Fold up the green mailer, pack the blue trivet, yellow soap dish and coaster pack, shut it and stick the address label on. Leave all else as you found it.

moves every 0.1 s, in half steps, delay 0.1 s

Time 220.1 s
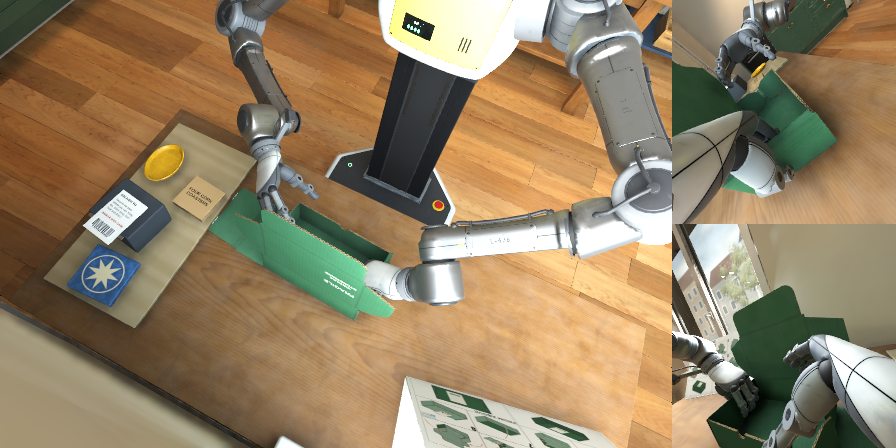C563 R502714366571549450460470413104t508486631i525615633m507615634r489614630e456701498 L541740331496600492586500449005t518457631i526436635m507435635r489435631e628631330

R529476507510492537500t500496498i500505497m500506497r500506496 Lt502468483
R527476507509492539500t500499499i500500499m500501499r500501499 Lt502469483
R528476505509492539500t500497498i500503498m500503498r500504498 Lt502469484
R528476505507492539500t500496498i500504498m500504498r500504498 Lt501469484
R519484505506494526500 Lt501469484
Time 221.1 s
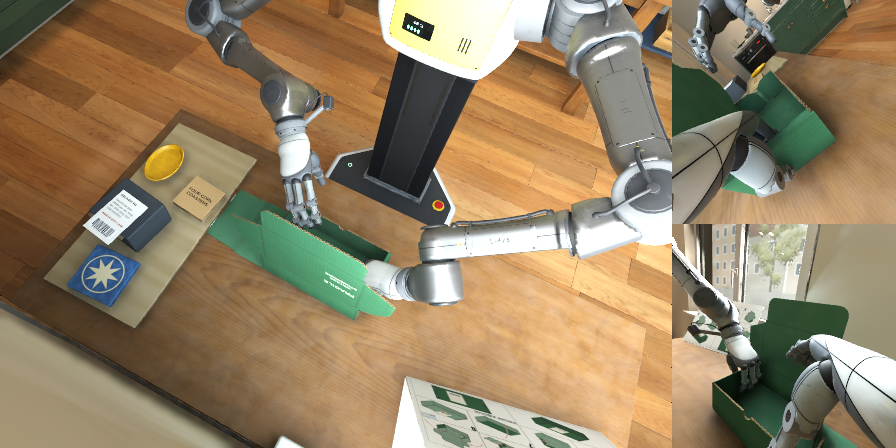C563 R510707368544582462483466408104t508480628i525623629m507623629r489623626e444690483 L541740331496600493586500449005t518456631i524435635m506436635r489436631e628631330

Lt501469484
Rt501509503i501504498m500502500 Lt500470484
Rt505537510i502514492m500512499r499505498 Lt500470484
Rt512575505i503520488m499525494r497514494 Lt500470484
Rt518600483i503522484m498532487r494526486 Lt500470484
Rt518590465m498527485r494525484 Lt500470484
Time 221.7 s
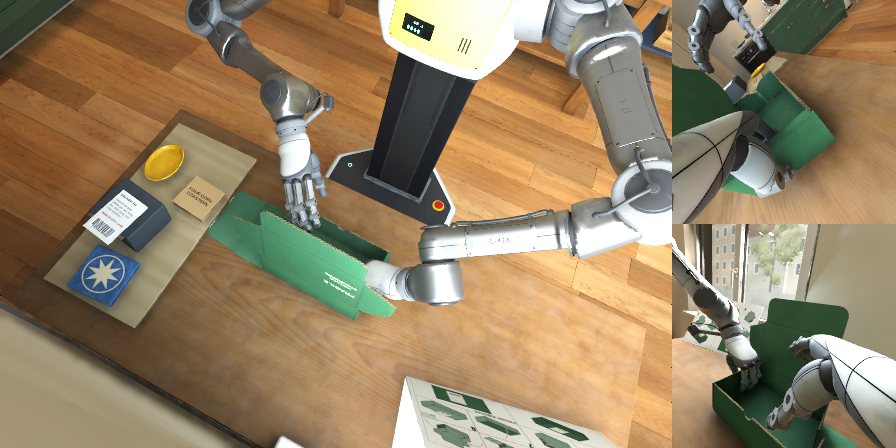C563 R510707368544581462483466408094t515530638i527640619m506641626r487633622e444690483 L541740331496600493586500449004t518456631i524435635m506436635r489436631e628631330

Rt511552471i501509492m499516489 Lt500470484
Rt505519485i501507493r498507494 Lt499470484
Rt501502498i498497504m500499501r499503497 Lt499470484
Rt499493499i491467524m499465521r500485512 Lt499470485
Rt497477494i489431532m500411514r503436523 Lt499470485
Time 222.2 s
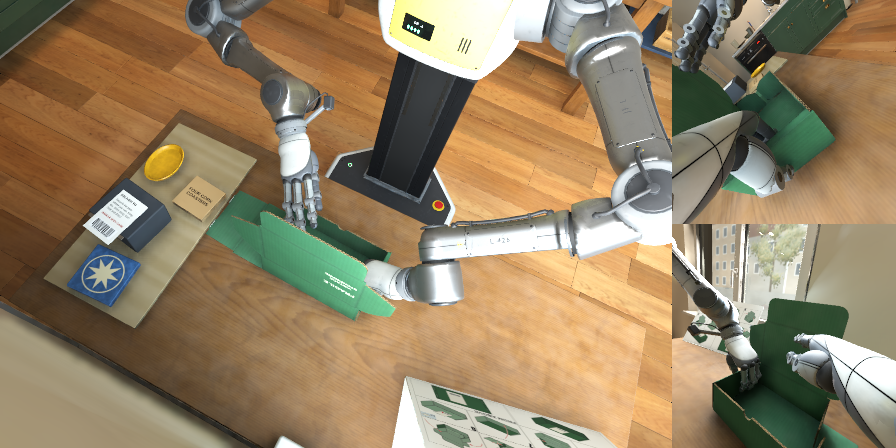C563 R510707368544581462483466408035t529598607i526645616m504655619r481652609e444690483 L541740331496600493586500449004t518456631i524436635m506436635r489436631e628631330

Rt494457484i493412520m501395477r507397494 Lt499470485
Rt494456482i498431504m503424448r507411455 Lt499470485
Ri501464498m502470454r509453444 Lt498470485
Rt499490489r503491468 Lt498470485
Rt500497498i500498500m500499494r499498490 Lt498470485
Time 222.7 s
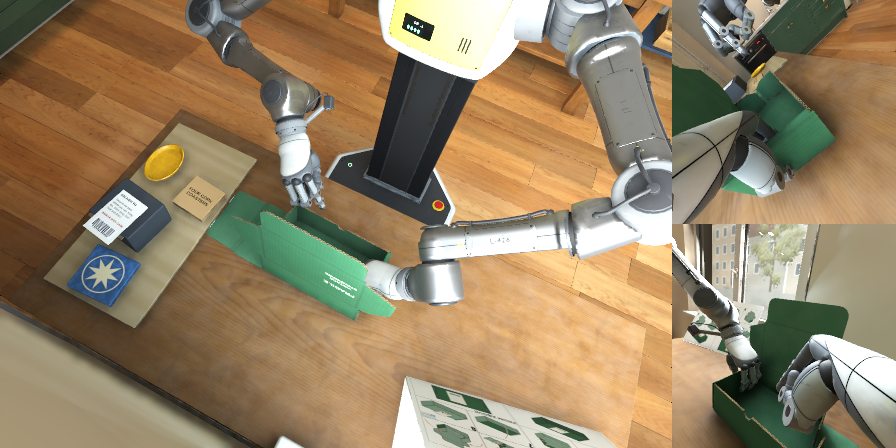C563 R510707368544581462483466408000t523550588i518557636m507548582r490544575e444690483 L541740331496600493586500449004t518456631i524436635m506436635r489436631e628631330

R502500500t500498499i500495499r500500496 Lt498472486
R520502493495496511500 Lt496477489i498518492m500511494r501503499
R542506481492490525500 Lt495482492i499516494m500510495
R554510474488486532500 Lt494484494i499514495r500502500
R556510474488486532500 Lt494486495i499513496m500508496r500501500
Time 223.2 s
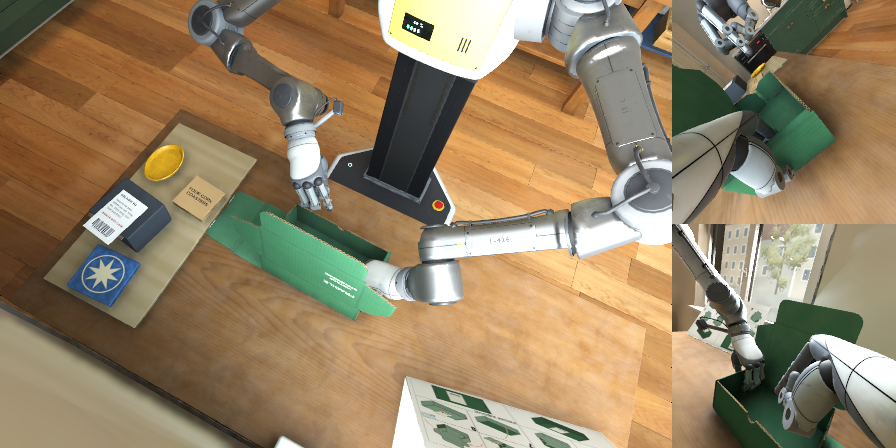C563 R517709365534585460494460409000t522548587i519550634m506547580r490544571e447694476 L541740331496600493586500449005t518457631i525435635m507436634r489436631e628631330

R555510476488486532500e520512435 Lt493487496i498512496
R553510476490486533500e518506432 Lt493487495i499511496r500502500
R556510474490486535500e524508434 Lt493488495m499507496
R556510474488484532500e528508437 Lt493488495
R555512476488484532500e527506439 Lt493488495i498510496
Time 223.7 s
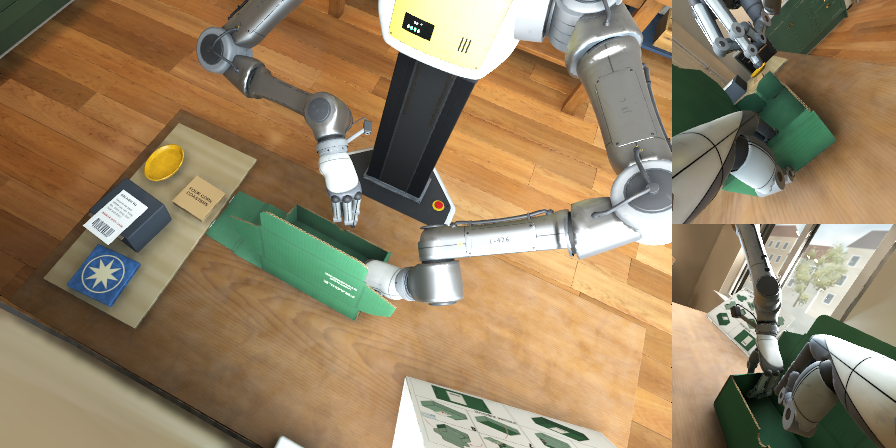C563 R530712357513588454519452414000t522548587i519550634m506547580r490544571e454697459 L541740331496600493586500449006t517458632i525436635m506436634r489436632e627631330

R553512478490486533500e527504439 Lt493488496m500506497
R553512476491486531500e530502437 Lt493488496i499509497
R554516474489486530500e533502440 Lt493488496
R549528467493490521500e539508450 Lt493488496
R545542457496496509500e544516461 Lt493488495
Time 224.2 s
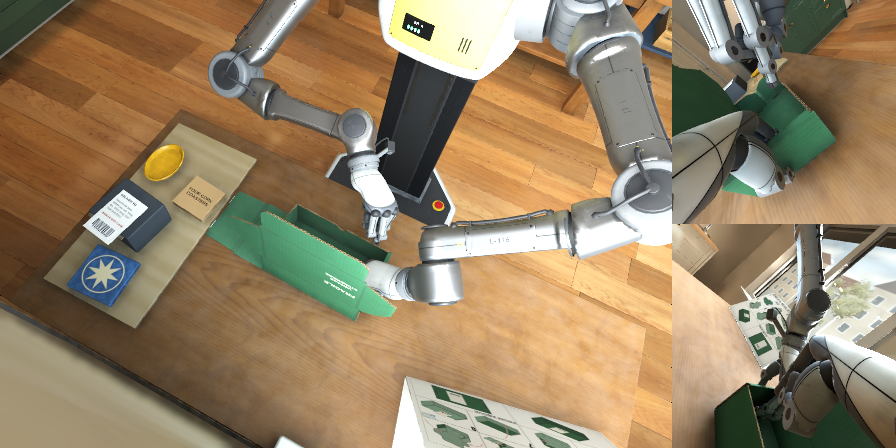C563 R543717349495585447542453422000t522548587i519550634m506547580r490544571e462699444 L541740331496600493586500449006t517458632i525436635m507436634r489436632e627631330

R528544470499498504500e535518484 Lt493488495r500502499
R509540490e518516504 Lt493488495
R496532501e505512515 L500502502t493488496i498510497
R492528506e500510516 L500504502t493488496r500501500
R491536504i500501500e500510518 L500506502t493488496i498508497
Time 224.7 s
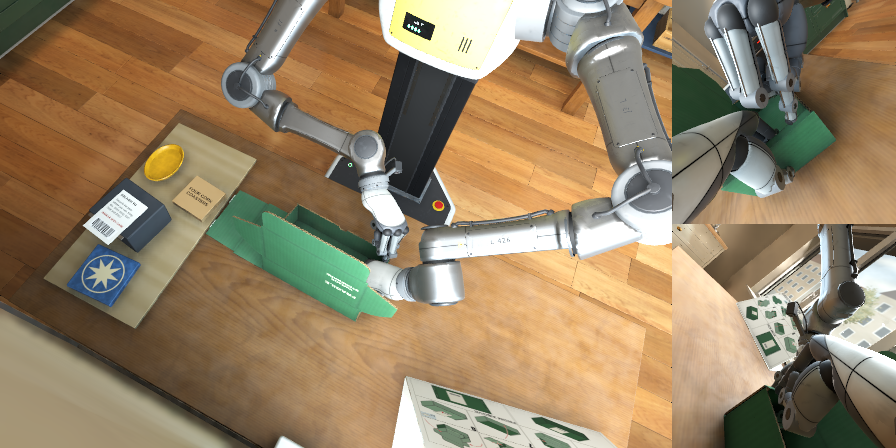C563 R546724345494584445543453423000t522548587i518552635m506547580r490544571e467702443 L541740331496600492586500449004t517458632i525437635m507437633r489437631e628631330

R490544500e502512517 L500508502t493487496
R488544497i501496499e503510513 Lt493487495r500503499
Ri501495498e502508509 Lt493486495m500504499
Ri501492498 Lt493486494
Lt494488496i500506498
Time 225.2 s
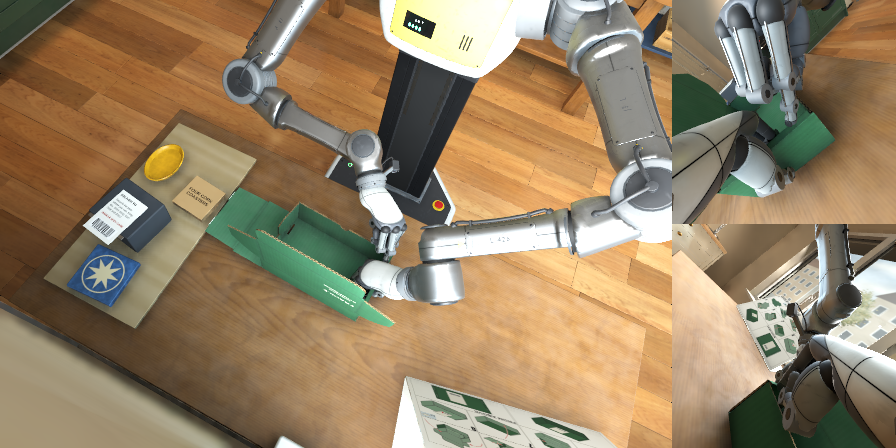C563 R546725347496582443544450425000t522548587i517559636m506547580r490544571e467703446 L541741331496600492586500449005t517459632i524438634m507438633r489439631e627633330

Ri502490497 Lt497495498i500503499m500501499r500501500
Ri502489497 Lt500500501i500499500m500499500r500499500
R488540491i502488496 Lt500501500
Ri502487496 Li500499500m500499500r500498500
Lt500500499i500499500m500498500r500498500
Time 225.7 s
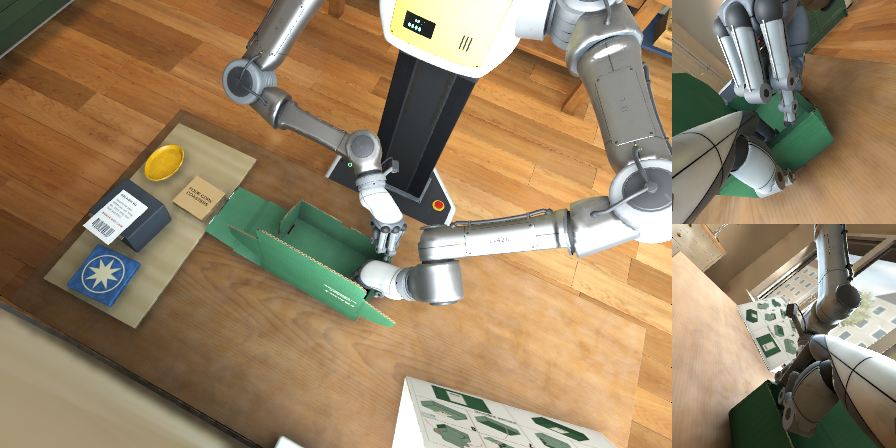C563 R546725347497582443544450425000t522548587i517561637m506547580r490544571e467703446 L541741331496600492586500449008t517462633i524437634m507438633r489438631e627633330

Ri503481494 Lt500501499i500497500m500497500r500497500
Ri504479493 Lt500503500i500495500m500496500r500496500
Li500496500
Ri504478492 Li500497500r500497500
Ri503476491 Lt499503501i500497501m500497501r500495500
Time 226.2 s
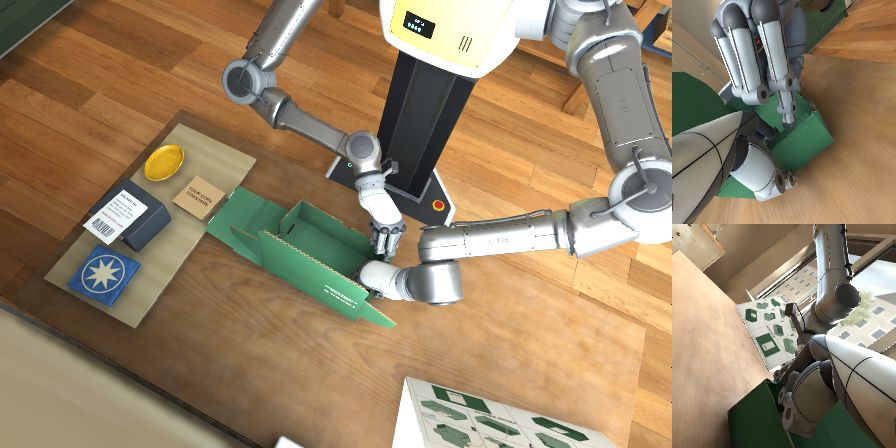C563 R546725346497582443543450425000t522548587i519561637m506547580r490544571e467703446 L541741331496600492586500449015t516465633i524432635m507433633r489433631e627633330

Ri502477491 Lt499504501m500497502r500495500
Ri502476491 Lt499504501i500498501m500497502
Ri505474489 Lm500498501
Ri505473488 Li500499500
Ri506472488 Lt500501500
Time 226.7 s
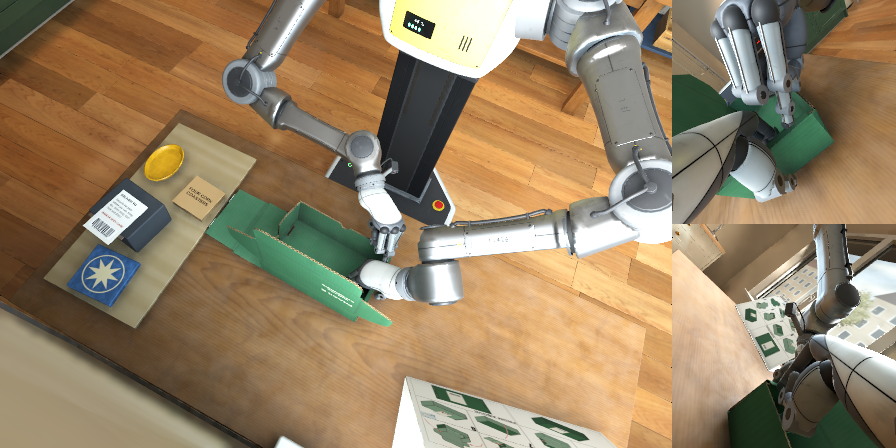C563 R546725346496582443543450425000t522548587i517559637m506547580r490544571e467703446 L541741331496600492586500449023t515469634i524429636m507429635r489428631e627633330

Ri506472487 L500498498t500501500m500499500
R495536497i506472487 L499468498500498500500t499505500i500496500m500496500r500496500
R497530495i506471487 L497426497502496499500t500502500i500499500m500499500r500499500
R501524496508502502500i506471486 L495404497t499504500i500496500m500496500r500496500
R502518500i505474488 L499406498502498499500t500501500i500499500m500499500r500499500e518438504
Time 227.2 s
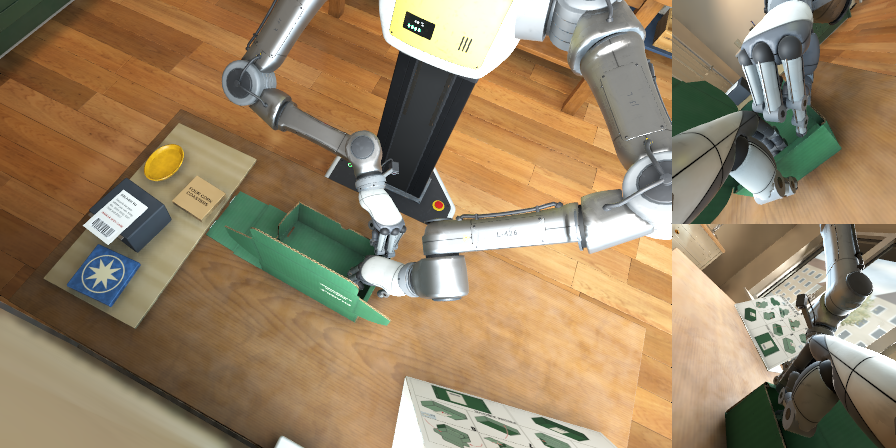C563 R546725345496582443543450424000t522548587i518554635m506547580r490544571e467703445 L540729330496600493587500451029t515472634i524427636m507427635r489426631e630624330

R501518502i506474487 L511436497502498499500t499504500i500495500m500495500r500496500e526464504
Ri505474487 L527470492t500501500i500499500m500499500r500499500e532488504
L535494492502500499500t499504500i500496500m500496500r500496500
L535502492t499506500i500494500m500494500r500494500
Ri505477488 L524512493502500499500t498509500i500491500m500491500r500491500
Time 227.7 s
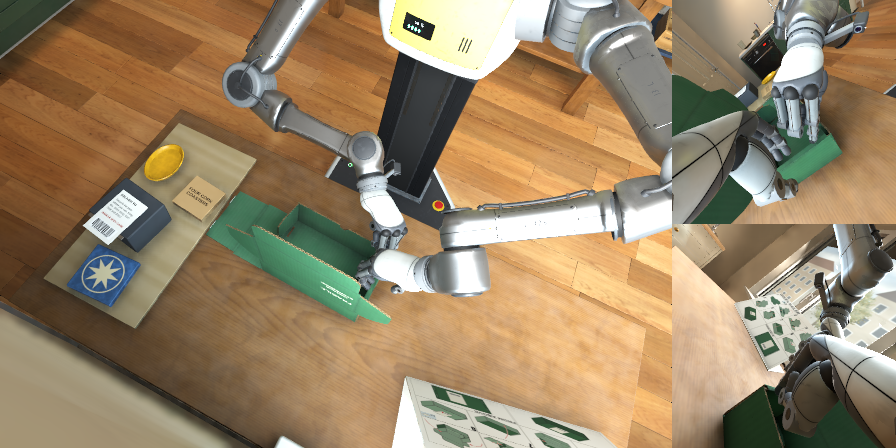C563 R546724345495583444543451424000t522547587i519550634m506547580r490544571e468703444 L547721328497600495587500451040t514477634i525421636m507421635r489420631e638619331

R498518508 L511524498
R503494515i505478488 L504530501
R505462524506500499500e484478482 L500526502
R481448526508496500500i502490494 L500534502i500498500m499498501
R450454529511494497500i499506504 L501544502m499497501
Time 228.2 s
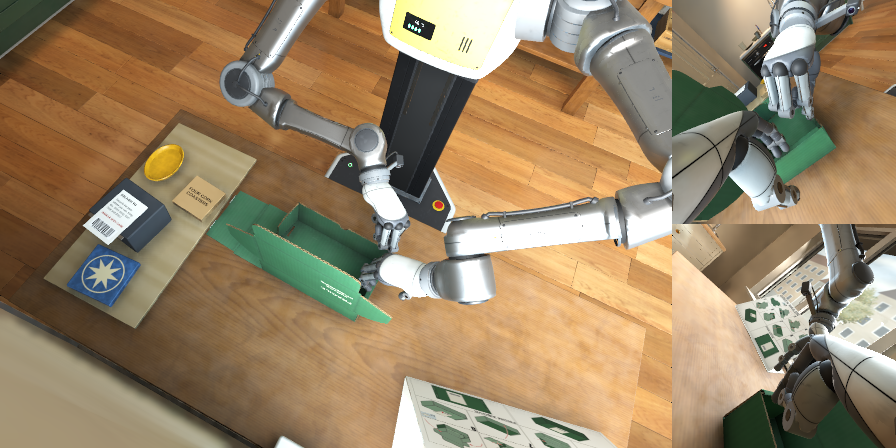C563 R547719348496584446543453423000t522546587i522535627m506547580r490544571e466701443 L548724328496600496587502451051t513484634i524417635m507417634r489414631e639623331

R425466529514492495500i498509505 L502544500i501496501m499495502
R417472529514490493500i498508504e412424534 Li501495502m499494503
R415474529515490495500i499507502e413414539 Li501493503m499492504
R419474528515492495500e420412542 Li501492503m499491504
R444480519509494496500i499505502e447434531 Li501491503m499489505
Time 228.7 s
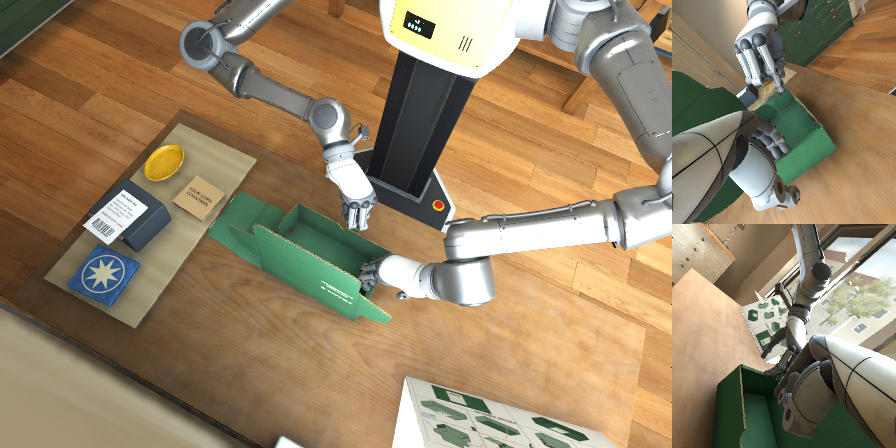C563 R526710358503590458548461421000t522547587i519548633m506547580r490544571e442679452 L547724328494600497587504451049t513484634i524419634m506419633r489414631e640626331

R476492507505498497500i499502501e476470513 Li501490502m500489504
Re496494501 Li501489502m500488504
Ri500501500 Li501488502m500487504
Li501488502m499487504
Li501488502m499486505
